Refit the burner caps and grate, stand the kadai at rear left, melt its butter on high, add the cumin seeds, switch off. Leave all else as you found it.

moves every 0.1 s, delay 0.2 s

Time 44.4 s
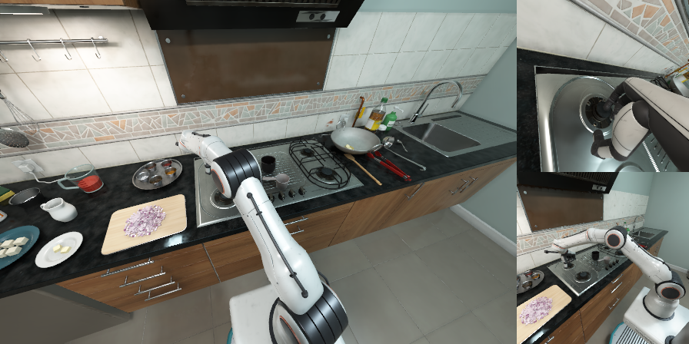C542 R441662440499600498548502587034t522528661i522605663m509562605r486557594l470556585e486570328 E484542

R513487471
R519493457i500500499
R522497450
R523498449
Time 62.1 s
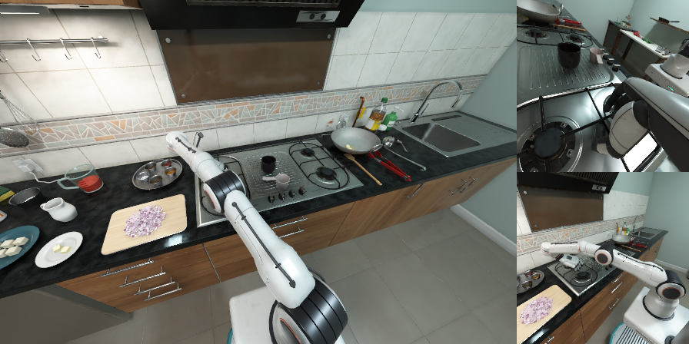C542 R452659421514595526587501450018t524538655i524595656m509561605r486558593l470556582e475593335 E484542

R498461492
R499475494500500500500
R501486496
R502495498
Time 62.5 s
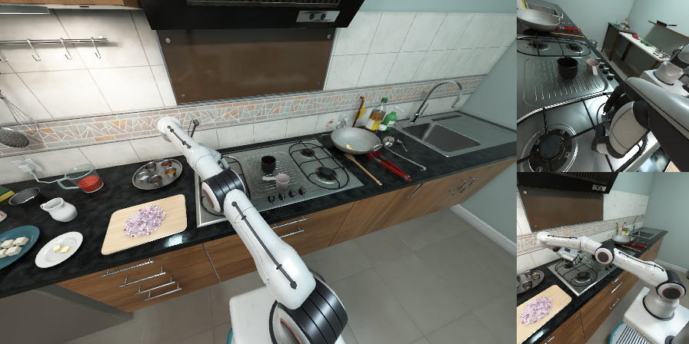C542 R450641419513595527587502451018t524538655i524595656m509561605r486557594l469555585e475591334 E484542

hold
hold
hold
R503500500500497499500
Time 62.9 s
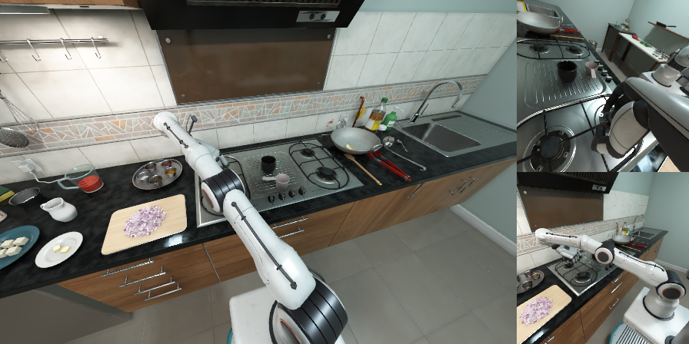C542 R450640419514595527587501451018t524538655i524595656m509561605r486557594l469555585e475591333 E484542

R503501502499493499500
R503501505498488499500
R503502508498484498500
R502503509498482499500
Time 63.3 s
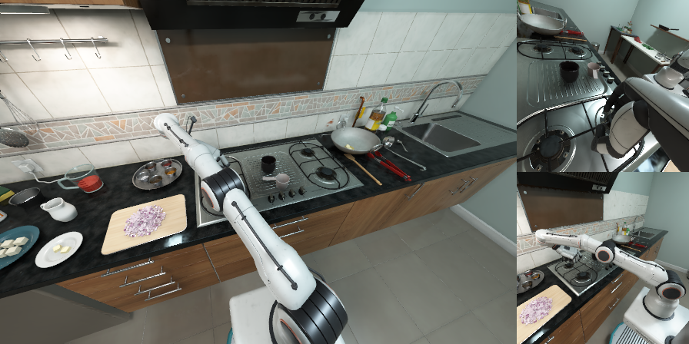C542 R451641420513596526590500457018t524538655i524595656m509561605r486557594l469555585e475586332 E484542

R501504509498481499500
R502503509499481499500
R502503509499481498500
R503503509498481498500
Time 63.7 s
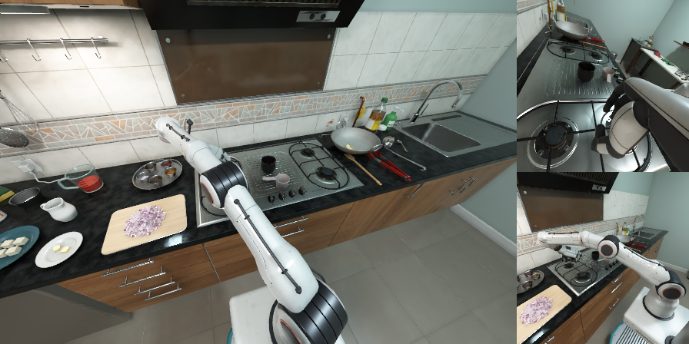C542 R451643424508596525598496483018t524538655i524595656m509561605r486557594l469555585e478577328 E484542

R502503509498481498500
R503503510498482499500
R503503510498482499500
R503503510499482499500
